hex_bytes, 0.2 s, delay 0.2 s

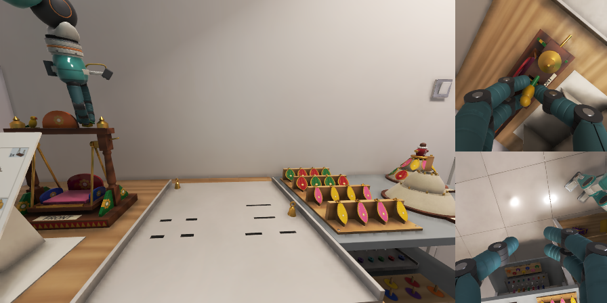R 466 -41 -207, 0 100 2, -100 0 9, 29, tips 0 -24 145, 12 23 146, -12 23 147. L -393 -7 428, -8 98 20, 60 20 -77, 2, tips 0 11 145, 12 -9 147, -12 -8 146. Base. Head 46 11. Camera 286, 0 20 98, 100 0 0

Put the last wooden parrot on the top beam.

800800800800800800C388008008008008008008008008007FC8048197EC7F581DFF3800800800800800800800800800800800800800800
